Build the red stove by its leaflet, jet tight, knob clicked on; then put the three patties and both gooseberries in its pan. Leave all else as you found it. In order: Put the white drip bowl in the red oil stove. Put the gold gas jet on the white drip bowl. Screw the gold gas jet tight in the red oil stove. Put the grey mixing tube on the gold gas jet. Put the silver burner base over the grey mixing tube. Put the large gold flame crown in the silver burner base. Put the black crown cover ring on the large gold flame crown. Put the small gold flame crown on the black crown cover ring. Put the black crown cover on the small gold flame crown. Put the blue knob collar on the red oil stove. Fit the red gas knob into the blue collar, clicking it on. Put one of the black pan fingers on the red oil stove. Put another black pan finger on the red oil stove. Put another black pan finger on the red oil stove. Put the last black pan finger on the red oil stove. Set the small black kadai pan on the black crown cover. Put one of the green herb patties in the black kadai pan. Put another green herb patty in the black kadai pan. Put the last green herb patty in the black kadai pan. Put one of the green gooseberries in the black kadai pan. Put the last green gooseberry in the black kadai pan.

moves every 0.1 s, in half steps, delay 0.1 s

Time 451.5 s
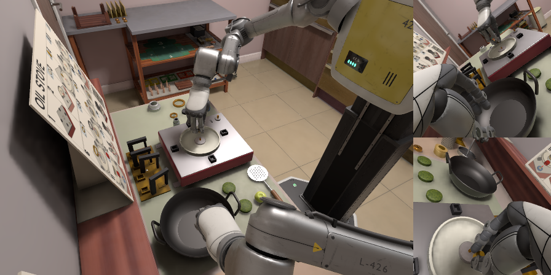C544 R499648412501600501468501405005t517540634i526559635m507563636r489547560e539603519 L511637311491598518543520412025t515470634i525429635m507428635r489457571e610584273

R504496486t501521492
Rt501521492
Rt501521492
R501500502t501521492
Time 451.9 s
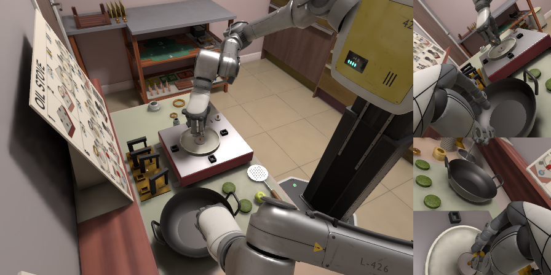C544 R499647409500600500468500405005t517540634i526560635m507563636r489547560e537606515 L511637311491598518543520412025t515470634i525429635m507428635r489457571e610584273

Rt501521492
Rt501521492
R501500502t501521492
Rt501521492
Rt501521492
Rt500520492
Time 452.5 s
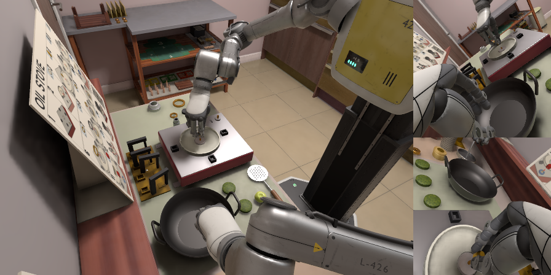C544 R499648409500600500468500405005t517540634i526560635m507563636r489547560e538606515 L511637311491598518543520412025t515470634i525429635m507428635r489457571e610584273

Rt500520492
Rt500521492m499487493
R501502502t500521492i498491497
R501508502t500521492
R501510502t500521492m500488494
R501510502t500521492
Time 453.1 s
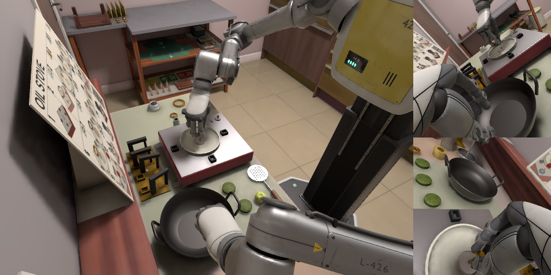C544 R499649409500600500468500405005t517540634i526560635m506563635r489547560e538606515 L511637311491598518543520412025t515470634i525429635m507428635r489457571e610584273

R503510500t500521492
R503510500t500521492
R503508500t500521492
R501506502t500521492
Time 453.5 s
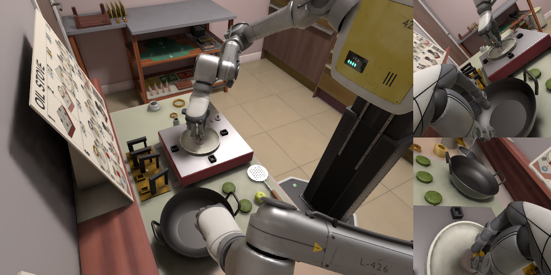C544 R499651409500600500468500405005t517540634i526560635m507563635r489547560e539607515 L511637311491598518543520412025t515470634i525429635m507428635r489457571e610584273

R500504500t500521492
R502502499t500521492
R503502500t500521492
R503502500t500521492
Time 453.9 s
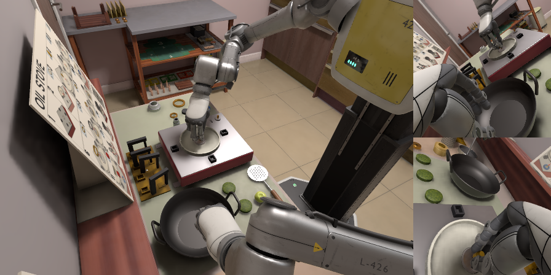C544 R499653409500600500468500405005t517540634i526560635m507563635r489547560e539608514 L511637311491598518543520412025t515470634i525429635m507428635r489457571e610584273

R501502502t500521492
R501502502t500521492
R501502502t500521492
R500502500t500520492
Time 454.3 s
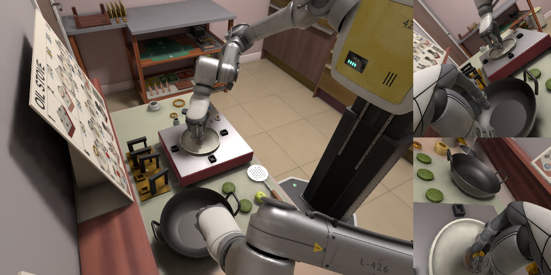C544 R499654409500600500468500405005t517540634i526560636m507563635r489547560e539608515 L511637311491598518543520412025t515470634i525429635m507428635r489457571e610584273

R500502500t500521492
Rt500521492
Rt500522492
Rt500522492
Rt500522492
R501498502t500522492
Rt500522492
Rt500522492
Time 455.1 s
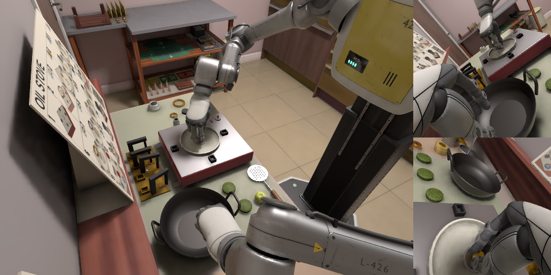C544 R499654409500600500468500405005t517539634i526560635m507563635r489547560e540609514 L511637311491598518543520412025t515470634i525429635m507428635r489457571e610584273

Rt500522492
Rt500522492
Rt500522492
Rt500522492
Rt500522492
Rt500522492
Rt499512496i499495498m499493497
R501500502t500501500i500499500m500499500
R500502500t500499500i500501500m500501500
hold
R499500498501488502500t500500499i499501500m500501500
R500500500501458502500t500500499i500501500m500501500
R500500500500430500500t499496500i500505500m500505500
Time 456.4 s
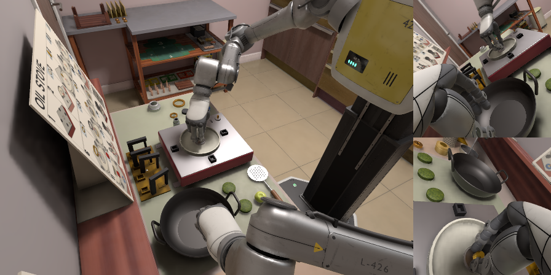C544 R499654409500600501471500404009t516537635i526561636m507564635r489547560e539608514 L511637311491598518543520412025t515470634i525429635m507428635r489457571e610584273

R500498500499410498500t499494500i500509499m500507500r500498505e435434473
R500496500499400498500i499508499m500505500r500497507
R504494499499396498500t500498500i499504500r500497507
R504494499499394498500i500500501m500499501r500499506
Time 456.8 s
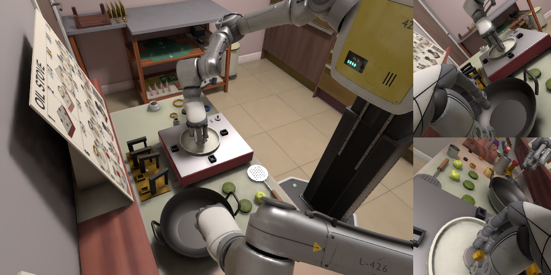C544 R499655409499600501530501405022t515532634i526569635m507570635r489545565e527595510 L511637311491598518543520412025t515470634i525429635m507428635r489457571e610584273

R503494497499394498500
R503496497502396499500i500499500m500499500r500500503
R503496497502396499500
R504496499502394499500
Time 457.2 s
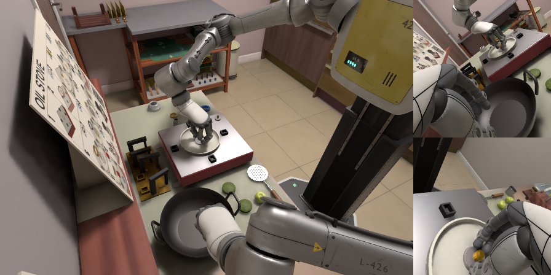C544 R499655409499600499587500451021t515532635i526569636m507570636r489544571e517592494 L511637311491598518543520412025t515470634i525429635m507428635r489457571e610584273

R504496499503394500500e465474404
R504496499503400500500e460444413
R502496499503412500500e462428425
R501496502503434500500e473438444
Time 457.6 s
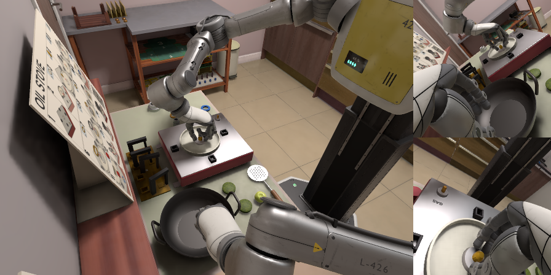C544 R499655409500600499595500532021t515532635i526569635m507569635r489543571e507582473 L511637311491598518543520412025t515470634i525429635m507428635r489457571e610584273

R501496502500468500500
R501498502500490500500
hold
R501498502
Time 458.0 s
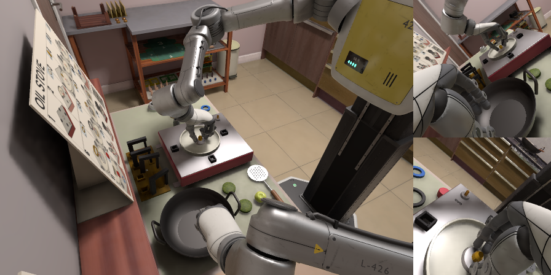C544 R499654409500600499586500551021t515532635i526569635m507569635r489543571e505578470 L511637311491598519543520412025t515470634i525429635m507428635r489457571e610584273

Rt501504500i500497500m500497500
Rt501506500i500495500m500495500
Ri500495500m500495500
Rt501505500i500494500m500495500
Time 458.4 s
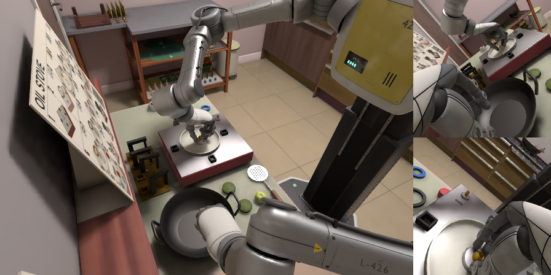C544 R499654409500600500586500552016t516535635i526567636m507567635r489543571e505578470 L511637311491598518543520412025t515470634i525429635m507428635r489457571e610584273

Rt500500499i500494500m500495500
Ri500494500m500495500
Rt501505499i500498499m500499499
Rt501512497i499497498m499497498r500500498
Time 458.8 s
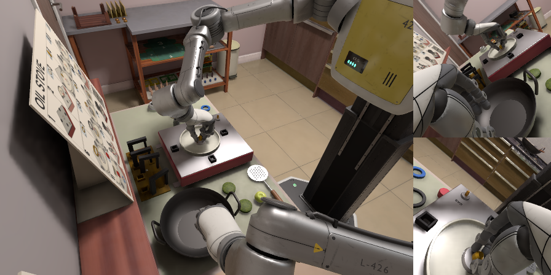C544 R499654409500600500586500551010t516535634i526561636m507562636r489543571e505578470 L511637311491598518543520412025t515470634i525429635m507428635r489457571e610584273

R501498502500514500500t502518495i498495497m499495497r500500497
R501498502500542500500t502518494i498493497m499493497r500500497
R503498503500570500500t502517495i498492497m500494497r500500497
R504498505500590500500t501516495r500500497e510502558
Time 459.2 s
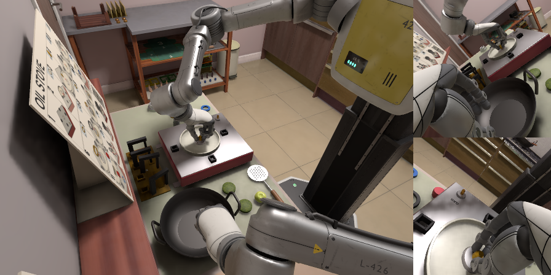C544 R499654409500600500592500539006t517539634i526562635m506561635r489543569e506579472 L511637311491598519543520412025t515470634i525429635m507428635r489457571e610584273

R504498505500600500500t501515495r500500497
R503498503498604501500t501516494m500496498r500500497
R503498503497604500500t501516494r500501497e525494589
R504498502497604500500t501516495r500501497
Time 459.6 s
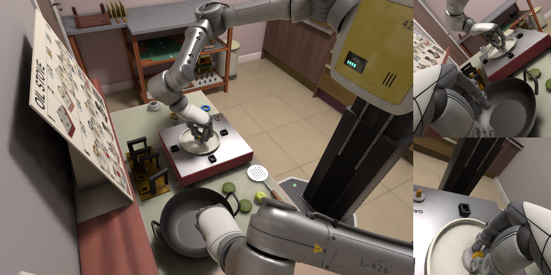C544 R499654409499600501596501471006t517538634i526562635m507561635r489543565e509579487 L511637311491598519543520412025t515470634i525429635m507428635r489457571e610584273

R504498502498604501500t501516495
R503498503498604501500t501516495r500501498
R503500503498604501500t501515495m500495498
R504500499497600500500t501515495i498490497r500501499e547536562
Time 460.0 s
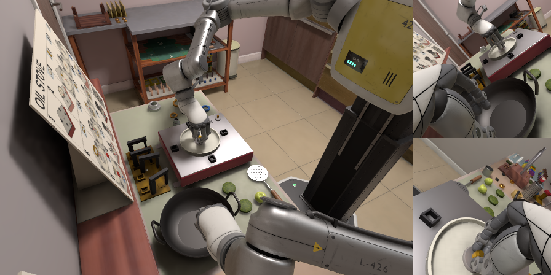C544 R498654409499600501550502413006t517539634i526562636m507561635r489545562e516576505 L511637311491598518543520412025t515470634i525429635m507428635r489457571e610584273

R504498499497598500500t500514495r500502499e561580553
R504498499497602503500t500515495
R504498499497604503500t501515495
R503498497497604503500t500515495
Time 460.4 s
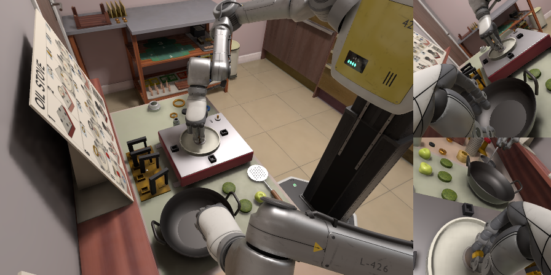C544 R499654409501600502479502402006t517539634i526562636m507561635r489547560e528588516 L511637311491598518543520412025t515470634i525429635m507428635r489457571e610584273

R503498497500604503500t500515495
R503498497501606504500t500515495
R502498499500602503500t500516495
R502498499501590502500t500516495
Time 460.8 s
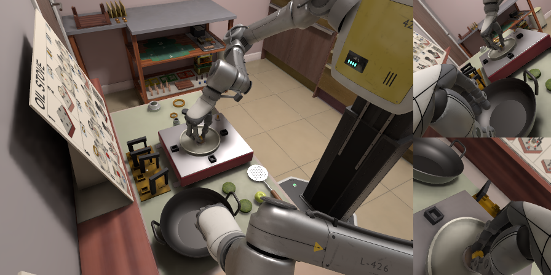C544 R499654409501600500418501443006t517538634i526562636m507561635r489547560e539612510 L511637311491598518543520412025t515470634i525429635m507428635r489457571e610584273

R502498499501568502500t500516495
R502498499503536503500t500516495
Rt500516494i498492497
Rt500516494
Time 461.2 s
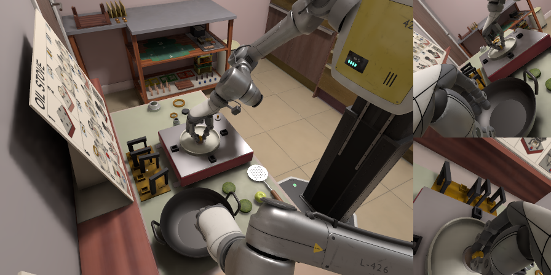C544 R499654409500600500401500489007t516538635i526561636m507561635r489547560e543625497 L511637311491598518543520412025t515470634i525429635m507428635r489457571e610584273

Rt500516494
R500498500500500500500t500510497i499495498m500497499
Rt500502500i500499500m500499500
Rt500499500i500501500m500501500
hold
R503498500500488500500i500501500m500502500
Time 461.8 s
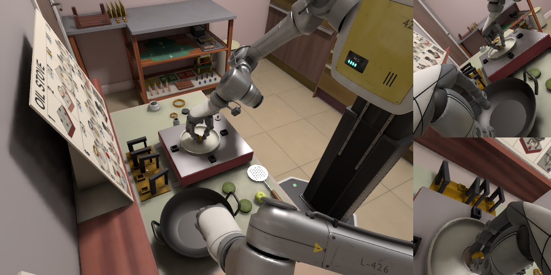C544 R499654409500600500401500490009t516536635i526562636m507561635r489547560e543625496 L511637311491598518543520412025t515470634i525429635m507428635r489457571e610584273

R503498500500460500500t500500499i500502500e484466540
R501500502500432500500t500497500i500504500m500505500
R501498502500412500500t499494500i500506500m500507500r500498504
R503498503499402498500m500506500r500499505
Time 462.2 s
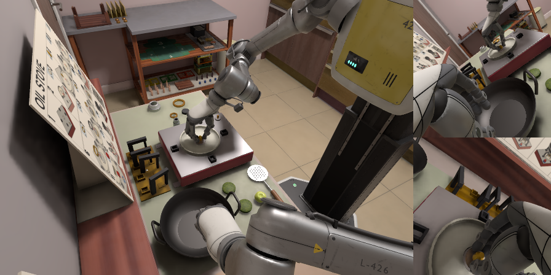C544 R499655409500600501407500464013t516535634i526564636m507564635r489547560e541619504 L511637311491598519543520412025t515470634i525429635m507428635r489457571e610584273

R503496503499396498500t500498500m500502500r500499506e455386562
R501496502497396500500t500501500r500499506
R498496501496396498500
R498496501497398497500r500498504
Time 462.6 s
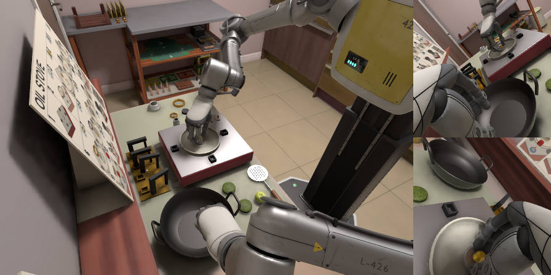C544 R499655409499600502456501410022t515531634i526569636m507569635r489545567e532597516 L511637311491598518543520412025t515470634i525429635m507428635r489457571e610584273

R497496503499400498500
R498496501499402498500e445442444
R503494500500400497500
R504494499500396497500
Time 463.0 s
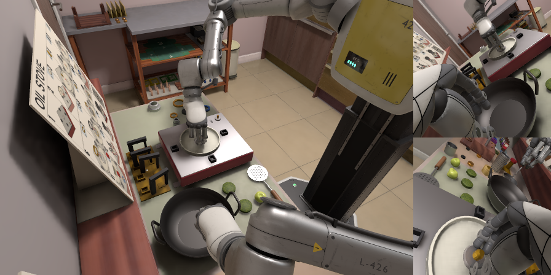C544 R498655409498600501527501404021t515532634i526570636m507569635r489543571e519577510 L511637311491598518543520412025t515470634i525429635m507428635r489457571e610584273

R504494499500394497500
R504496499500394497500
R503496497502394499500
R503496497502396499500
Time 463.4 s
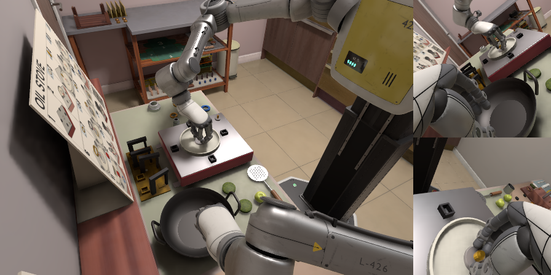C544 R499655409499600499586500448021t515532634i526569636m507569635r489543571e512579495 L511637311491598518543520412025t515470634i525429635m507428635r489457571e610584273

R504496499503396500500e475500400
R503496500503398500500
R503496500503408500500
R503498500503428500500
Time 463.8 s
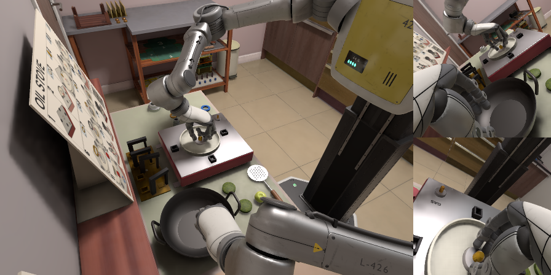C544 R499654409500600498598500520021t515532634i526569636m507569635r489543571e507579477 L511637311491598518543520412025t515470634i525429635m507428635r489457571e610583273

R503498500503460500500
R501498502501486502500
hold
hold
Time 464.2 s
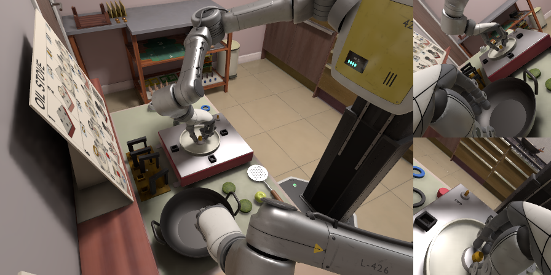C544 R499654409500600499586500551021t515532634i526569636m507569635r489543571e506579471 L511637311491598518543520412025t515470634i525429635m507428635r489457571e610583273

Rt501503500i500496500m500498501
Rt501506500i500494500m500496501
Ri500493500m500495500
Rt501505500i500493500m500494500
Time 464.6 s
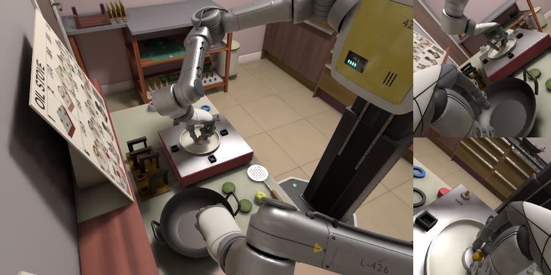C544 R499654409500600499586500551014t516535635i526565636m507566636r489543571e506579471 L511637311491598518543520412025t515470634i525429635m507428635r489457571e610584273

Rt500500499i500493500m500494500
Ri500498499m500494499
Rt501505499i499496499m500498499
R501500502500506500500t501513497i498494497m499497497r500500498
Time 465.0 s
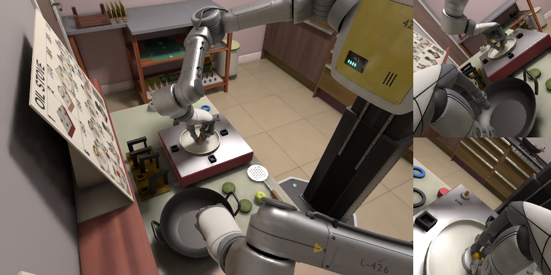C544 R499654409500600499586500551009t516535634i526560637m507561636r489543571e506579471 L511637311491598518543520412025t515470634i525429635m507428635r489457571e610584273

R500498500500530500500t502518495i498492497m499495497r500500497
R501498502500560500500t501514496i499493497m500496497r500500497e502500527
R501498502500582500500t501512496m500496498r500500497
R503498503500596500500t501512496i498492497r500500497
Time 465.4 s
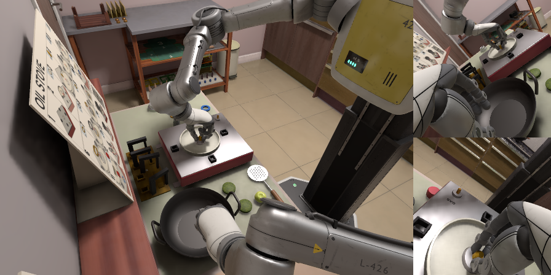C544 R499655409500600500595500531006t516538634i526560636m507561635r489543568e506579474 L511637311491598519543520412025t515470634i525429635m507428635r489457571e610584273

R503498503498602501500t501514496m500494498r500500497
R503498503497604500500t501516495i497492497r500501497e523496586
R501498502497604500500t501516495m499493497r500501497
R503498500498604501500t501516495i498491497m499493497r500501497
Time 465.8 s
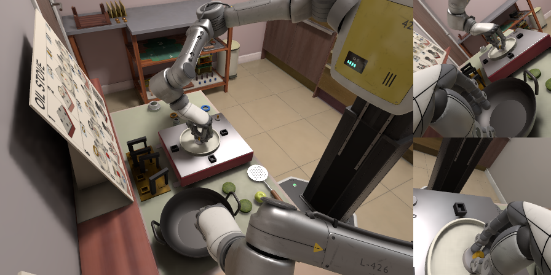C544 R499655409499600501592501461006t516538634i526560636m507561635r489544564e510579490 L511637311491598518543520412025t515470634i525429635m507428635r489457571e610584273

R503498500498604501500t501516495
R501498502498604501500t501516495r500501498
R501500502498602501500t501516495e541512567
R503498500497600503500t501515495r500502499e552548558
